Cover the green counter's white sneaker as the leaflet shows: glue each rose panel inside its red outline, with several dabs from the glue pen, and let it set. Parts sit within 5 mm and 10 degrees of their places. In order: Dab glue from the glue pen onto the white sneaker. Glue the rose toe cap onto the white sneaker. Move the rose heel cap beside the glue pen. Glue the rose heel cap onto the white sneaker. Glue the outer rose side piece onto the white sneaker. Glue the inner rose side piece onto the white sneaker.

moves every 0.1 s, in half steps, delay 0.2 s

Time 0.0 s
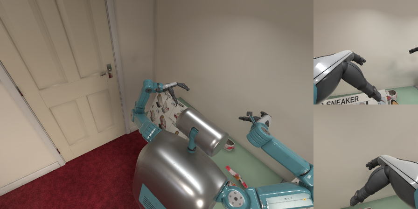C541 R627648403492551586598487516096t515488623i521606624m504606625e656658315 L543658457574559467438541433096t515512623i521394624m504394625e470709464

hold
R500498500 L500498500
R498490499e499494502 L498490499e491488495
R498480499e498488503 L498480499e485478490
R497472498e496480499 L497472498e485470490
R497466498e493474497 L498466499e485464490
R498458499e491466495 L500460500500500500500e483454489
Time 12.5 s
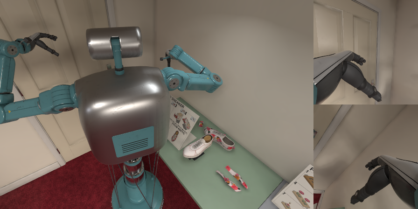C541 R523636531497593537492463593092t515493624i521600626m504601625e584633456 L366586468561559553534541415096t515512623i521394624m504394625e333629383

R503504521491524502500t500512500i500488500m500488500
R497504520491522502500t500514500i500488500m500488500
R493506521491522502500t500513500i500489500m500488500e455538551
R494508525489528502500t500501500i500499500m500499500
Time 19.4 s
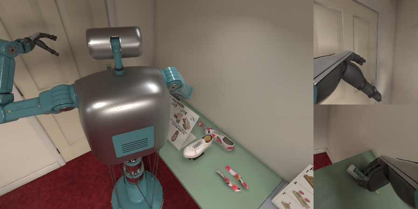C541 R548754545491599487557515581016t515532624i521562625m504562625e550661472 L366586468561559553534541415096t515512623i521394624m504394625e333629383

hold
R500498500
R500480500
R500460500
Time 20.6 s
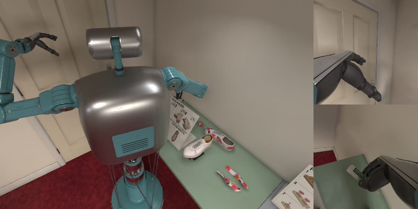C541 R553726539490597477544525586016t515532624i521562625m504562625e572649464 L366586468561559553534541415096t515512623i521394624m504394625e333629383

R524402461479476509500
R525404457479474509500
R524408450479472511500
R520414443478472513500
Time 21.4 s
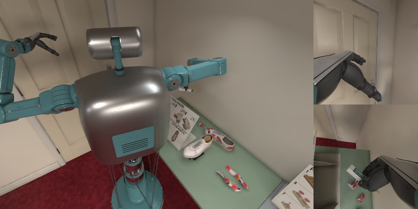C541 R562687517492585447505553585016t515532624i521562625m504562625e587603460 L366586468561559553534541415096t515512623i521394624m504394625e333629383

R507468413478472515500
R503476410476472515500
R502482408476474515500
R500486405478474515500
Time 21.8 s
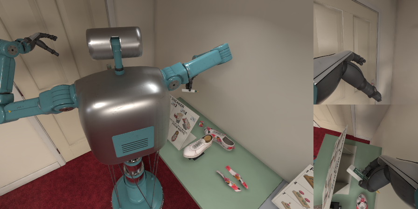C541 R564677499496574433483565574015t515532623i521562625m504562625e586587455 L366586468561559553534541415096t515512623i521394624m504394625e333629383

R500486405478474515500
R500486405476474515500
R500486405476472515500
R498486405478472515500
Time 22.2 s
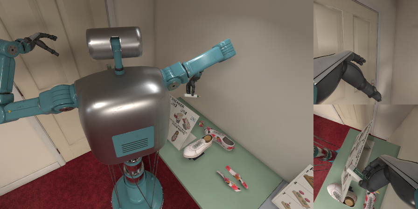C541 R564673479504562422462573557015t515532623i521562625m504562625e585580450 L366586468561559553534541415096t515512623i521394624m504394625e333629383

R498486405478474515500
R498488405476474515500
R498488405476472515500
R498490407478472513500e492484498
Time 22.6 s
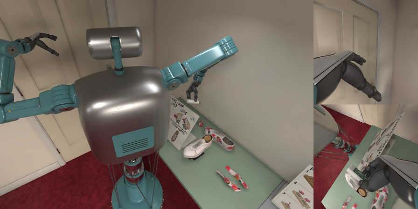C541 R564670458514550414445576535015t515532623i521562625m504562625e585576445 L366586468561559553534541415096t515512623i521394624m504394625e333629383

R494498408478472513500
R489510411478472513500
R484526416479472511500
R480540421481470510500
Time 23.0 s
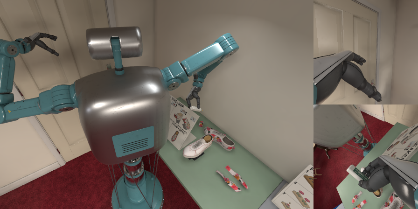C541 R564668437528537412432573509015t515532623i521562625m504563625e584573444 L366586468561559553534541415096t515512623i521394624m504394625e333629383

R475556426483470510500
R467570432485470511500
R463580442485470509500
R461588449488470507500
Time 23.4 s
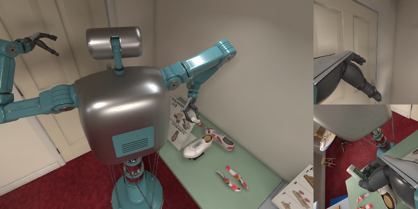C541 R560676420545527415428567483015t515532623i521562625m504563625e586585451 L366586468561559553534541415096t515512623i521394624m504394625e333629383

R461594456492472506500t501523491i499483493
R461594458492474506500
R462588460492476506500
R467578465494478507500
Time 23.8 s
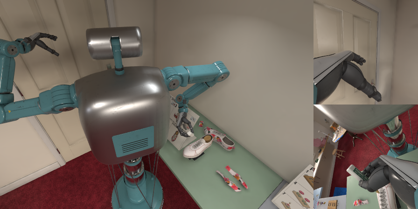C541 R553694408561522424430560461015t515532623i521562625m504563625e589618455 L366586468561559553534541415096t515512623i521394624m504394625e333629383

R484560482497484503500
R499540498500492502500
R503520503
hold
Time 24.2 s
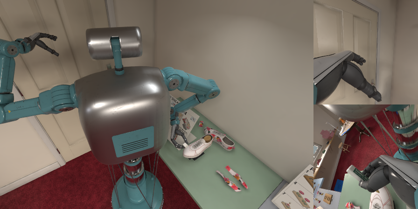C541 R547711402572521434435555448015t514532623i521562625m504563625e582642452 L366586468561559553534541415096t515512623i521394624m504394625e333629383

hold
hold
R505510503505500497500t503524492
R511520507507500496500
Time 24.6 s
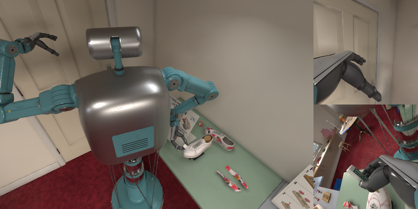C541 R548713402572521434436555447015t514532623i521562625m504563625e581644451 L366586468561559553534541415096t515512623i521394624m504394625e333629383

R512526509505500497500
R510524509
R506516508502500500500
R501504502
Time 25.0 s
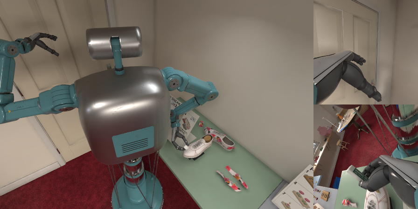C541 R550718404573522435437558449016t514531624i521561625m504562625e581644451 L366586468561559553534541415096t515512623i521394624m504394625e333629383

R492484490
R484470480
R481474469
R482490463
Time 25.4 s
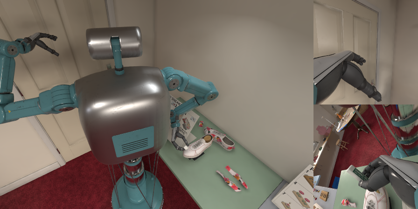C541 R549717403573523435437558449016t515531624i521561625m504562625e581644451 L366586468561559553534541415096t515512623i521394624m504394625e333629383

R495512480
R506528501
R506522508
R503506503
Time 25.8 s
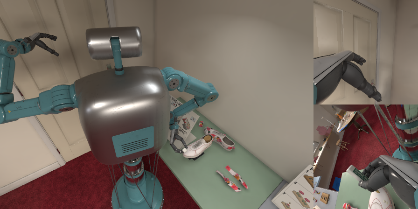C541 R547716398573523435437559449016t515531624i521561625m504562625e581646450 L366586468561559553534541415096t515512623i521394624m504394625e333629383

R498486493
R496472481
R510480467
R523496464
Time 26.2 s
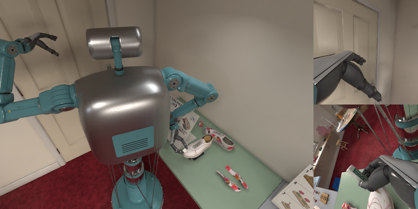C541 R547716398573523435437559449016t515531624i521561625m504562625e581646450 L366586468561559553534541415096t515512623i521394624m504394625e333629383

R523514483
R513524505
R503518511
R499504504
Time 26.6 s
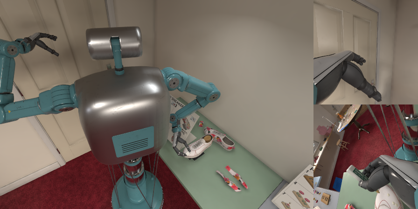C541 R551716393573522435437559449016t515531624i521561625m504562625e582644448 L366586468561559553534541415096t515512623i521394624m504394625e333629383

R501490496
R505480489
R523486489
R538502497
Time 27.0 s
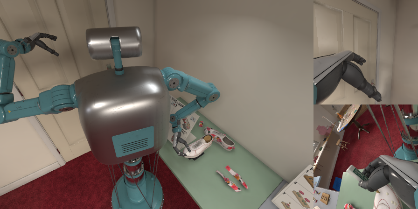C541 R551716393573523435437559449016t515531624i521561625m504562625e582644448 L366586468561559553534541415096t515512623i521394624m504394625e333629383

R533516510
R517522516
R505516514
R499506504
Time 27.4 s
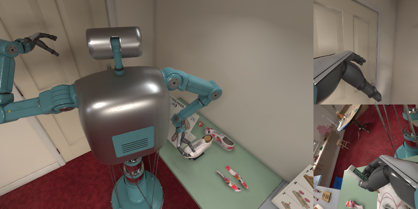C541 R557717393573523435437558449016t515531624i521561625m504562625e584641448 L366586468561559553534541415096t515512623i521394624m504394625e333629383

R497494495
R497482489500500500500
R495478486
R495480486
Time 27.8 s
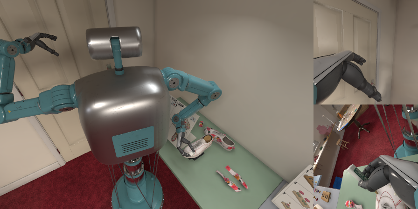C541 R557718393573523435437559449016t515531624i521561625m505562625e584641448 L366586468561559553534541415096t515512623i521394624m504394625e333629383

R498488491
hold
hold
hold
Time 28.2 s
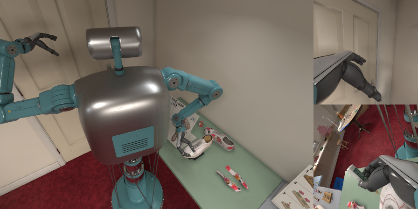C541 R557714391573522435437559449016t515531624i521561625m504562625e585639448 L366586468561559553534541415096t515512623i521394624m504394625e333629383

hold
Re502502492
Re505502479
Re508502469
Re507504465
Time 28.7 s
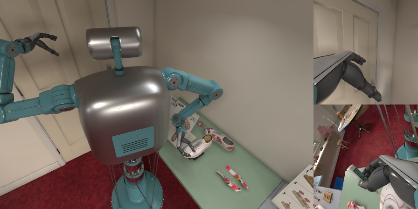C541 R557714391573522435437559449016t515531624i521561625m504562625e585639448 L366586468561559553534541415096t515512623i521394624m504394625e333629383

Re507504465
R498500500e505504462
Re504506458
Re503506453
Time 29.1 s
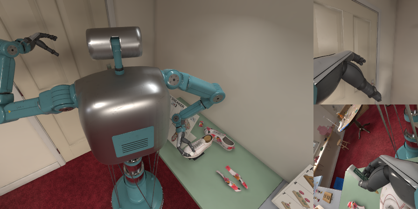C541 R557714391573522435437559449016t515531624i521561625m504562625e587640441 L366586468561559553534541415096t515512623i521394624m504394625e333629383

Re502508449
Re499508444
Re496510441
Re491512436
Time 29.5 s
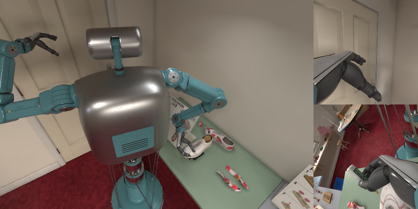C541 R557714391572522435437558449016t515531624i521561625m504562625e587641431 L366586468561559553534541415096t515512623i521394624m504394625e333629383

Re491510444
hold
Rt503525490i499484494
hold
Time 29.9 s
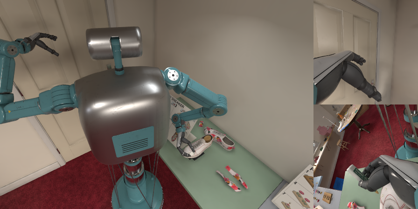C541 R557714391572522435436558450016t515531624i521561625m504562625e586643418 L366586468561559553534541415096t515512623i521394624m504394625e333629383

hold
R502500499
R509494496502492500500
R518488494502484500500
